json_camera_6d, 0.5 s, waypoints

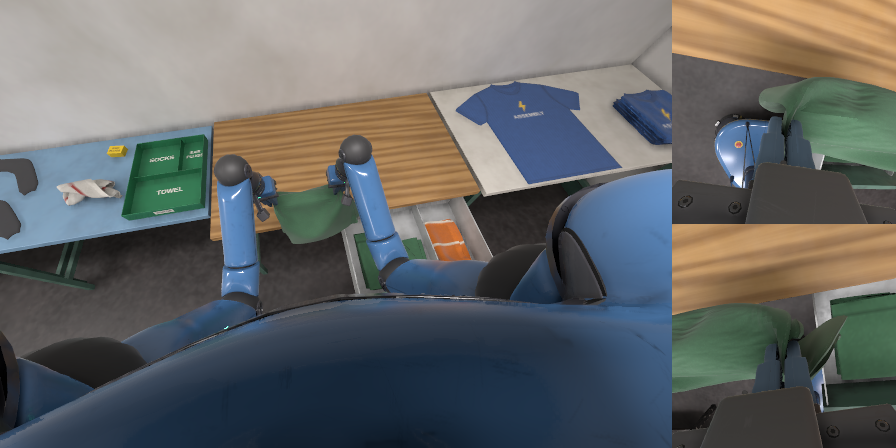R 7 -112 770, -17 26 95, 97 -12 21, 8. L -203 -73 752, 13 20 97, 96 -25 -7, 7. Base. Camera 1084, 0 -43 -90
{"right": {"position": [0.007, -0.112, 0.770], "rotation": [-0.164, -0.959, 0.230, 0.971, -0.116, 0.210], "gripper": 0.008}, "left": {"position": [-0.203, -0.073, 0.752], "rotation": [-0.231, -0.946, 0.228, 0.965, -0.253, -0.074], "gripper": 0.007}, "base": [0.000, 0.000, 0.000]}

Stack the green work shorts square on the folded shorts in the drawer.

{"right": {"position": [0.004, -0.114, 0.772], "rotation": [-0.165, -0.958, 0.234, 0.972, -0.118, 0.205], "gripper": 0.004}, "left": {"position": [-0.206, -0.075, 0.754], "rotation": [-0.233, -0.945, 0.230, 0.964, -0.255, -0.072], "gripper": 0.005}, "base": [-0.034, -0.039, 0.000]}
